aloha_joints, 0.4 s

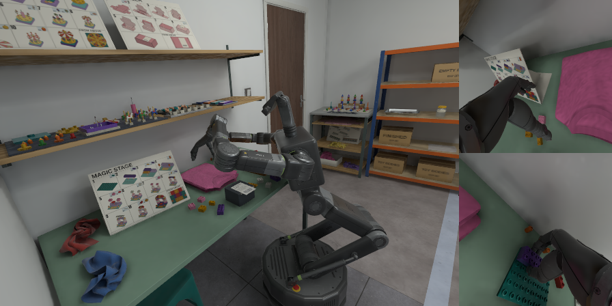R joints 63 67 -41 100 39 -95 56, 530 -500 25, -13 -15 -98, 75 -66 0, 28, tips 14 23 124, 23 66 125, 6 66 125, -10 42 56, -22 41 51. L joints 118 13 -76 91 69 -99 74, 546 -21 220, 0 0 -100, -100 0 0, 96, tips 15 12 123, 21 -106 124, 4 -106 125, -13 -107 122, -28 -104 102. Torso joints 149. Base. Camera 277 1117 648, 10 -93 -34, -99 -8 -9
[2.054, 0.229, -1.327, 1.594, 1.200, -1.722, 1.291, 1.00, 0.015, 0.012, 0.123, 0.021, -0.106, 0.124, 0.004, -0.106, 0.125, -0.013, -0.107, 0.122, -0.028, -0.104, 0.102, 1.095, 1.162, -0.722, 1.741, 0.675, -1.660, 0.975, 0.29, 0.014, 0.023, 0.124, 0.023, 0.066, 0.125, 0.006, 0.066, 0.125, -0.010, 0.042, 0.056, -0.022, 0.041, 0.051, 0.149, 0.000, 0.000, 0.000]

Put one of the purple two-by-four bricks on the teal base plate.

[2.054, 0.230, -1.327, 1.596, 1.200, -1.722, 1.293, 1.00, 0.015, 0.012, 0.123, 0.021, -0.106, 0.124, 0.004, -0.106, 0.125, -0.013, -0.107, 0.122, -0.028, -0.104, 0.102, 1.113, 1.160, -0.717, 1.745, 0.682, -1.682, 0.962, 0.38, 0.015, 0.017, 0.124, 0.023, 0.073, 0.125, 0.006, 0.073, 0.125, -0.010, 0.042, 0.058, -0.021, 0.041, 0.052, 0.149, 0.000, 0.000, 0.000]
